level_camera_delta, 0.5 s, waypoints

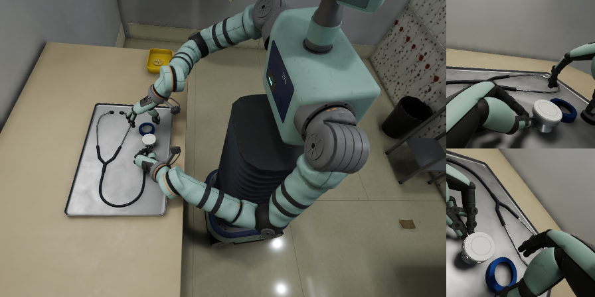R -171 711 541, 0 100 0, -97 0 -23, 67, tips 13 0 105, 18 79 106, 3 80 105. L -151 741 449, -4 55 84, 100 0 5, 0, tips 13 -35 105, 14 -47 106, 5 -38 52. Base. Camera 1561, 11 83 54, 99 -13 0

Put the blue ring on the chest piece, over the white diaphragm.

R499531501500500500488t500510500i500494500m500497500 L500500500500498500500t507459471i511543468m500501501 B500500500
